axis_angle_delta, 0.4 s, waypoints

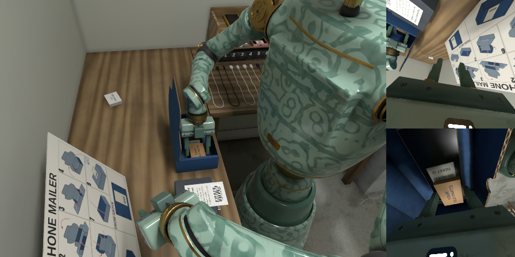R 331 -150 26, 8 28 -96, -96 27 0, 60. L 565 107 234, 15 -69 -70, 98 22 0, 38. Base. Camera 623 392 766, -31 -62 -71, -91 42 3

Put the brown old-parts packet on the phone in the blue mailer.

right position: -0.1 0.0 3.7; rotation: -0.59 -0.79 -0.19 0.2
left position: 0.0 0.0 0.0; rotation: 0.78 0.06 -0.63 0.3
base: 0.0 0.0 0.0
